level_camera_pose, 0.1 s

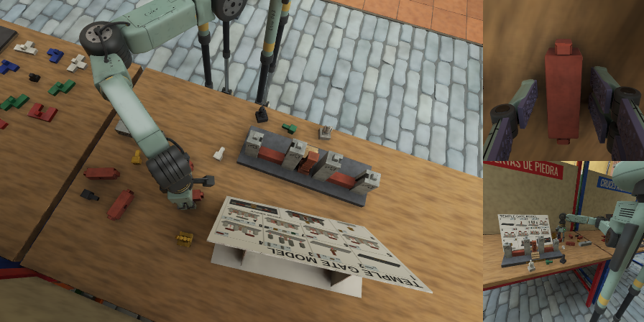R -124 735 177, 0 100 0, 9 0 -100, 50. Base. Camera 761, 4 93 36, 100 -5 0
R469684294500600500509500400050 B500500500

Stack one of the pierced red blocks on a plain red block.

R469684294500600500509500400020
